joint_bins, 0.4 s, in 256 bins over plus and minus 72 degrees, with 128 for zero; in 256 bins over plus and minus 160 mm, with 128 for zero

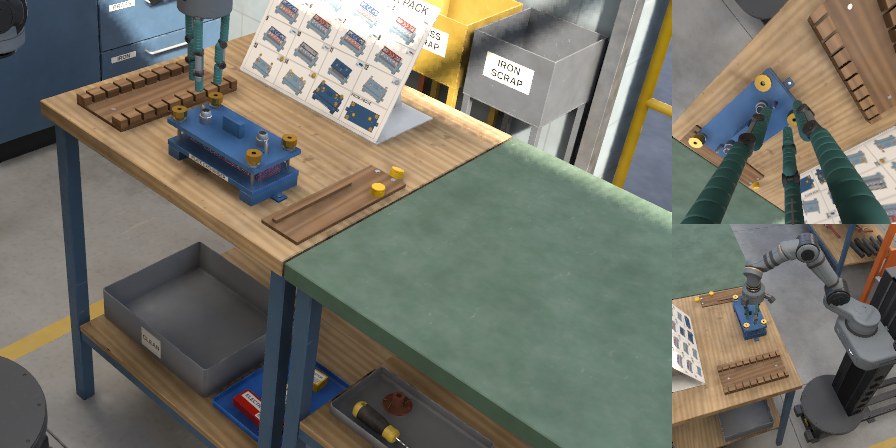R joints 55 -37 30 100 -16 59 -37, 506 -245 1010, 0 0 -100, -7 100 0, 39. Torso joints 819. Base. Camera -559 -1476 1812, 64 52 -57, 68 -73 10

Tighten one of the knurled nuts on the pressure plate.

129 126 132 120 126 133 60 78 128 128 128 128
